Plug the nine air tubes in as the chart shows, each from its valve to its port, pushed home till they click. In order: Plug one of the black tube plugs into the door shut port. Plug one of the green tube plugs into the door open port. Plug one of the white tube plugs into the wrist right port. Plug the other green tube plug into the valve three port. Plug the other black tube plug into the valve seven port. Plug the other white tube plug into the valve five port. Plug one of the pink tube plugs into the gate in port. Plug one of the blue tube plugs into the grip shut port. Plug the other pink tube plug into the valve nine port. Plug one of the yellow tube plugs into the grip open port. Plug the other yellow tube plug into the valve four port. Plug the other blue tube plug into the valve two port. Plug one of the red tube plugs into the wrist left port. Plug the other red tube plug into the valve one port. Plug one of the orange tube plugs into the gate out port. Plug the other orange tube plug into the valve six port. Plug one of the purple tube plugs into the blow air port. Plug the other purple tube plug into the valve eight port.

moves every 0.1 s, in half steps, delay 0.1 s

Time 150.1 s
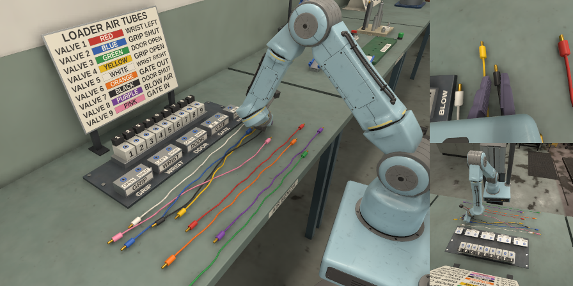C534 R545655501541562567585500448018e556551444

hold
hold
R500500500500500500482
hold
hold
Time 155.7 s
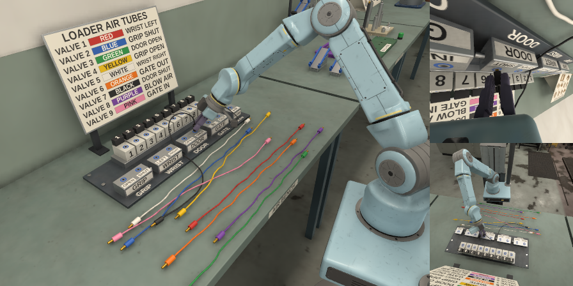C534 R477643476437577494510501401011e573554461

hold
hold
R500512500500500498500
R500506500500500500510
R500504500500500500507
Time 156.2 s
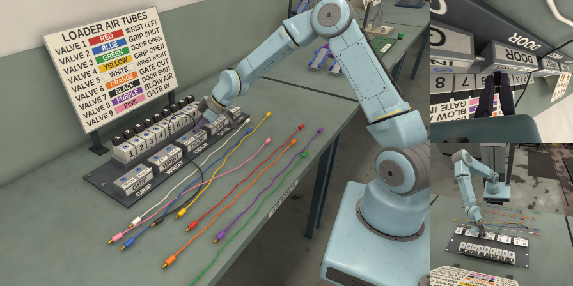C534 R477644476436576494510501401011e574555463

hold
hold
R502498500
R506492497
R511480495
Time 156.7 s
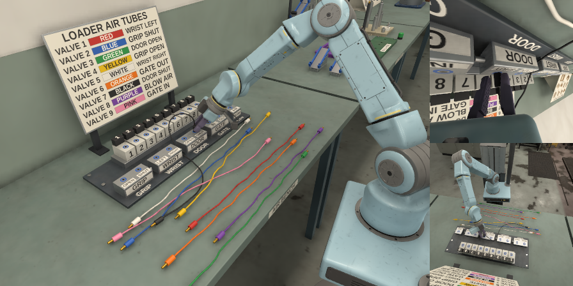C534 R477644476436576494510501401018e574555463

R520462498
R524442501
R520418502
R511404495500502498500
R504410479501512492500
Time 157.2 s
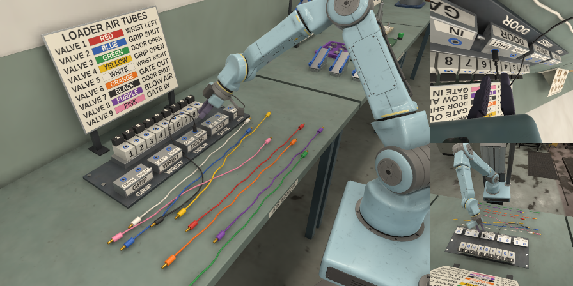C534 R483628475436576495510501401018e581547457

R499428462500520486500
R496452448500524482500
R497470444500528482500
R495482438498528480500
R494488436498530480500
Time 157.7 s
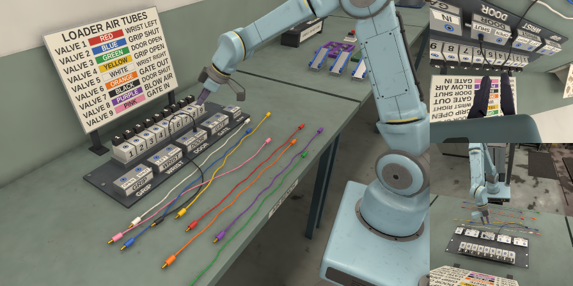C534 R483613465446584505492501400018e577534432

R494494436498530480500
R496498436495530478500
R497502438493530479500
R494504436491532479500
R495504438492532481500
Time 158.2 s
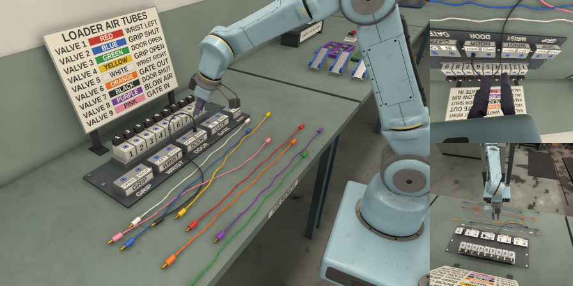C534 R482612445468594514462501408018e570531415

R495506440490530481500
R497508442488530481500
R495508442488530481500
R495508442486530484500
R495510444484530486500
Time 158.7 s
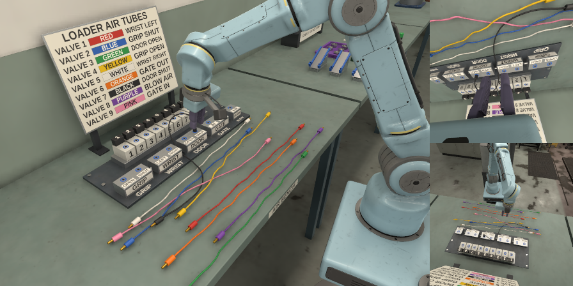C534 R480613429489599511436501423018e562534408

R496510446484530486500
R497510444484530486500
R497510444482530486500
R497510446482530488500
R496512446481530490500
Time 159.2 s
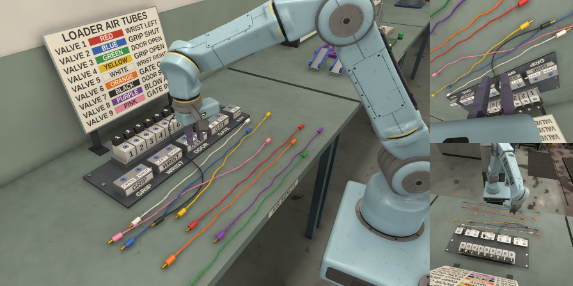C534 R480616413504600496416501445018e555538405

R496512446481530492500
R496514446481530492500
R497512446479528492500
R498512448479530494500
R498514448479530494500
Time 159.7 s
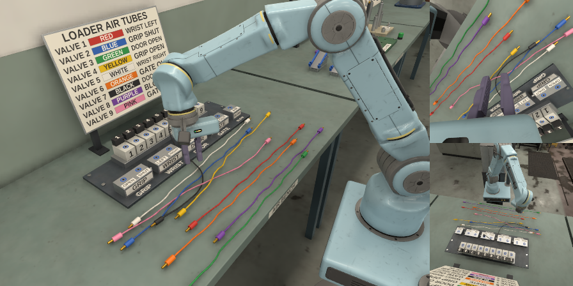C534 R479619398508597476404501472018e552540403

R497516446479530496500
R497518444478532499500
R497516444478530499500
R497516446478528501500
R497520444478530503500
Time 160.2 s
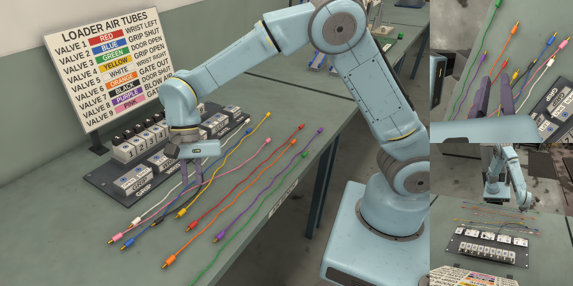C534 R478624383500590456400501501018e551540402

R499520444478532503500
R499522444480532504500
R497524442481530506500
R497526440479530509500
R497528442479530509500
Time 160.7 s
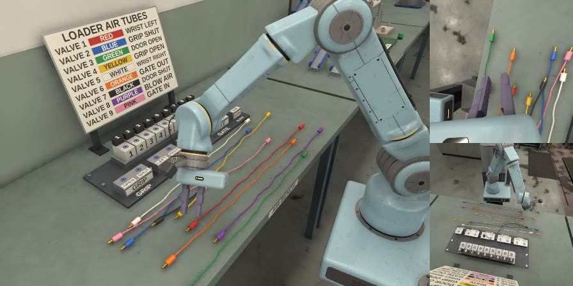C534 R478630367482579441405500530018e552540400

R500528448483526508500
R498528454485524508500
R497526460487522510500
R499526462489520509500
R500526466491516507500
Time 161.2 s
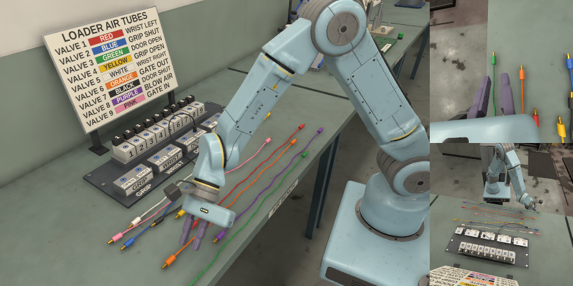C534 R477637354463568437414501551018e550541400

R498528470491516507500e481514474
R499528476495512505500e482512468
R498524482497506504500e485512476
R497514492e491510489
R500506496e496504497
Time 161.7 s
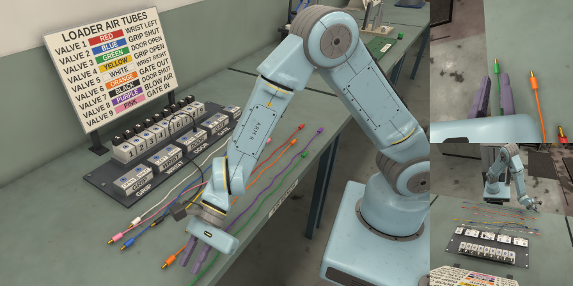C534 R477645347452562438421500561018e545545395

R502500496500500500500
hold
hold
R498500500
R495506493
R492514483
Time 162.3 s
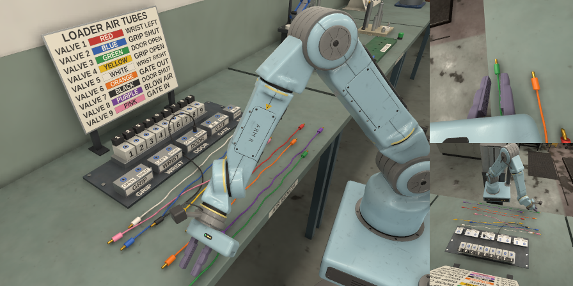C534 R477646346452562438421500561018e544545394

R487526473500502500500
R484536472
R487534479500502500500
R495526491
R500518496
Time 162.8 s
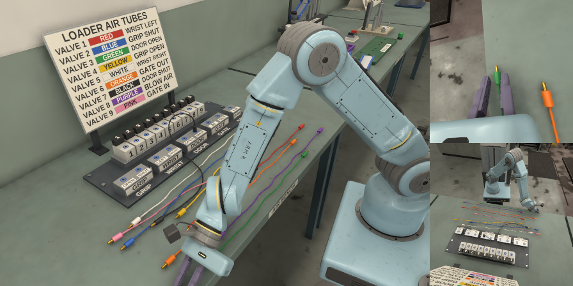C534 R474653340452562438421500562018e538551389

R500512498
R500506500
hold
hold
R500500502500500500481
hold
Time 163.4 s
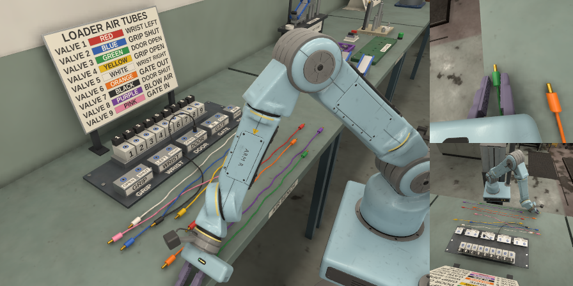C534 R474656339451562438422500562018e537553388

R500500500
hold
hold
hold
hold
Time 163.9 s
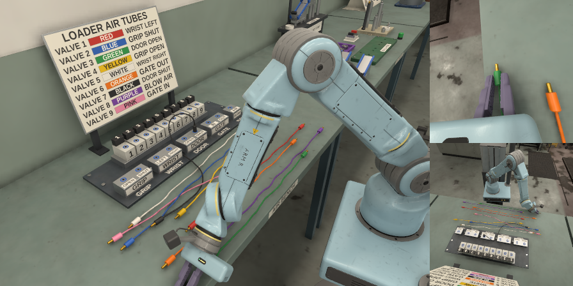C534 R474656340451562438422500562011e537553388

hold
R500486502
R501472506502500498500
R502454514505496493500
R503444522511492491500e533468554
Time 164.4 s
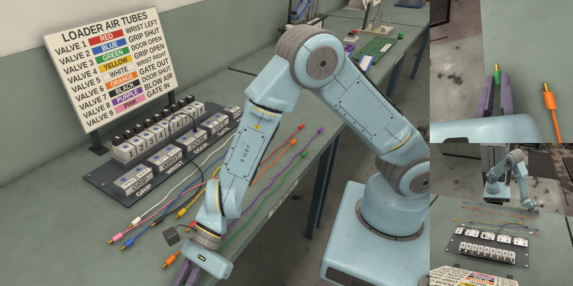C534 R474653340452563439422500562011e539551389

R501446528513492490500e531470555
R502456530511492493500e529476527
R501462528511494493500e531476492
R503464526511494493500e533476472
R502460532513492490500e534476464
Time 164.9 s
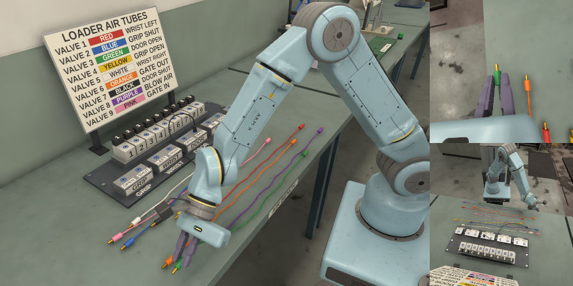C534 R474639347461572443418500557011e547543397

R504454548517490488500e535476457
R505446558521488487500e535478459
R506446568524486485500e527486475
R506450584528486483500
R505454594530484484500
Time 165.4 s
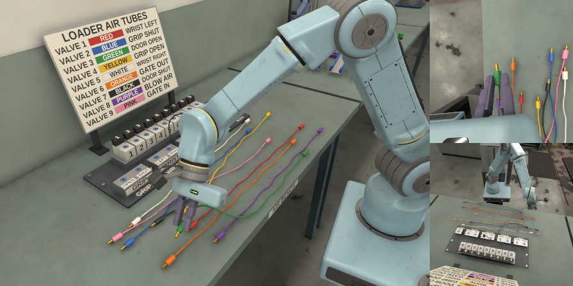C534 R475626361474584453412500548011e556537388

R505462592531484486500
R505472594531484486500
R507478594531482486500
R507484594533482488500
R505488592533484488500
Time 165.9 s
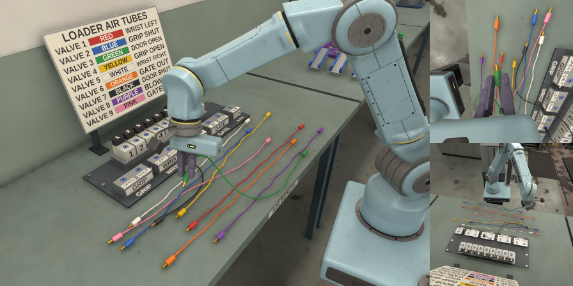C534 R477616387492597476406500534011e557537390

R505492592531484490500
R506494596533482490500
R508496596533482492500
R506500598534482494500
R504502598534484494500
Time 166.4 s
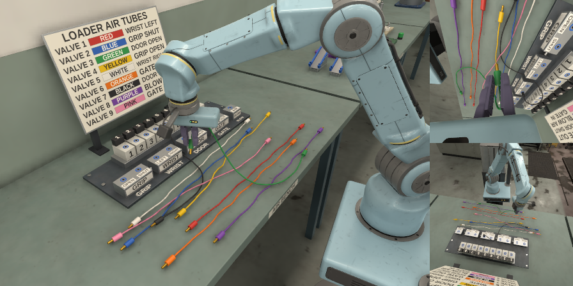C534 R478613413501600507402500518011e554538392

R504504600534484494500
R500510603534482496500
R497514605534482498500
R488522604534482498500
R478530603532482498500
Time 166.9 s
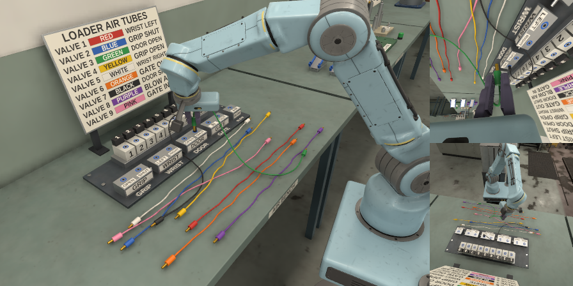C534 R478614441501592538400500503011e550541394

R469546592530484500500
R459562579529484503500
R464568555520490502500
R472570534510494501500
R482558518
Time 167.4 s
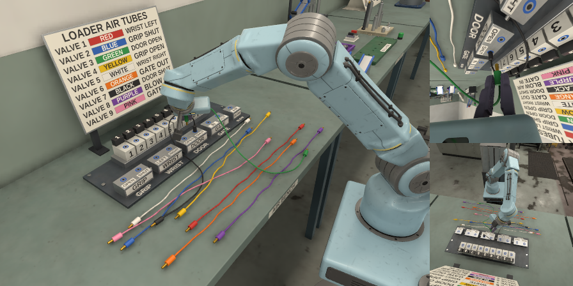C534 R470627464494579561400500490011e537552397

R489544507
R496526502
R498514500
R500504500
R500502500
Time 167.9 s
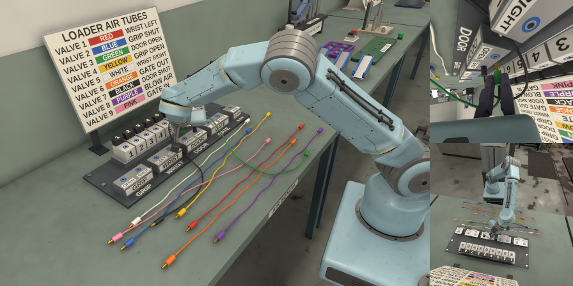C534 R467637467493578562401500489011e532558398

hold
hold
hold
R502506498
R502512498
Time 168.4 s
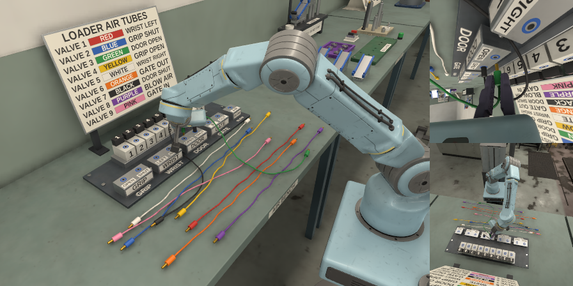C534 R467637467493579562401500489011e532558398

R500514498502500500500
R500516500
R500522500
R500526500
R500534500
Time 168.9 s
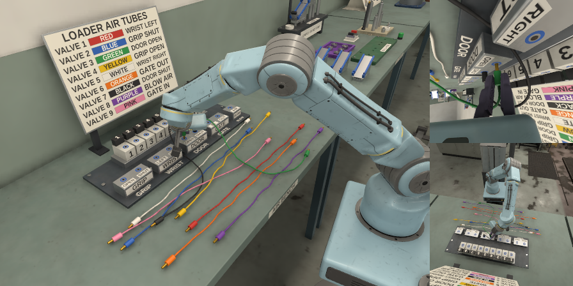C534 R467641466493578562401500489011e530559397

R500534502
R500528500
hold
hold
hold
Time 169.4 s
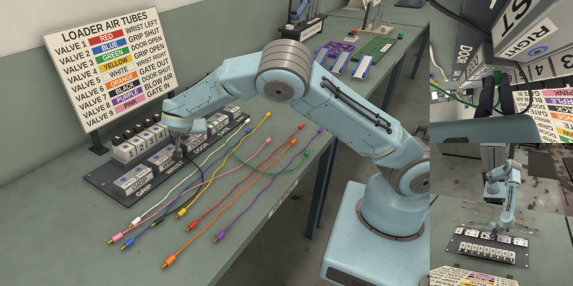C534 R467644466493577563401500489011e529562396

R500512502
R500506502498500500510
R500506502500500500507
hold
hold
R500496498
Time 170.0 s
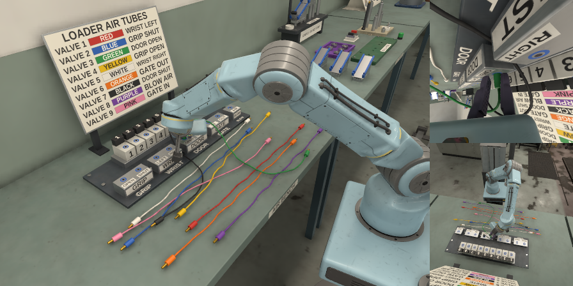C534 R467645466493577563401500489018e528562396

R497490494
R497480488
R498462482
R501442476
R504422479
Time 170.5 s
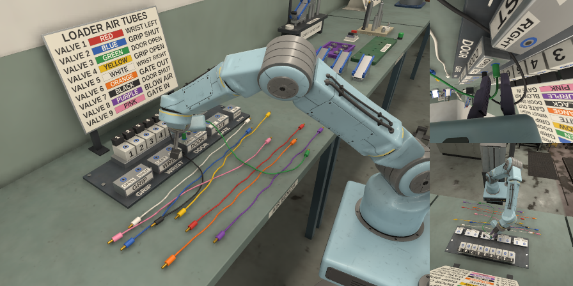C534 R467638463493577563401500489018e531559395

R500406484498502500500
R498408484488506499500
R493424477478510499500
R486444465471514497500
R482464452468516498500
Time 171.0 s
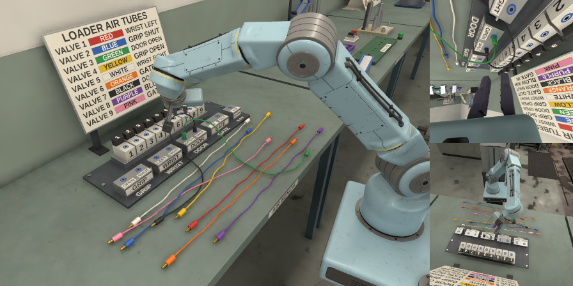C534 R466615457497584554400500494018e539550396

R479486446466516500500
R479496446466516502500
R479504446468514502500
R479510446466514502500
R480514448466516504500
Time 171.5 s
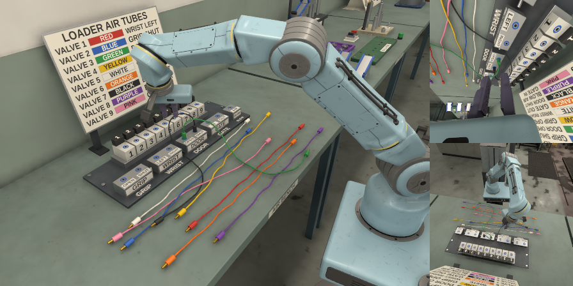C534 R461612443503596526400500509018e536553401

R480516452466516504500
R482518452466516506500
R482520452467516508500
R484520452467516508500
R482522454467516508500
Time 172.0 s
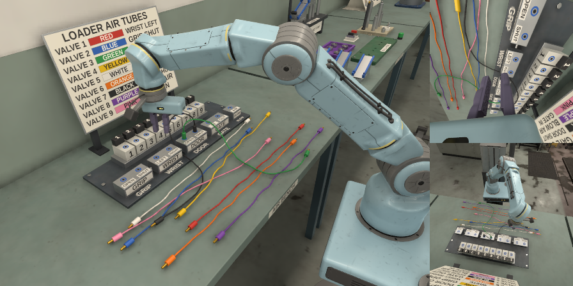C534 R456616429499600495403500524018e534556405

R483524456467516510500
R485524456469514512500
R485526456469514512500
R485528458469516514500
R485530458469516514500
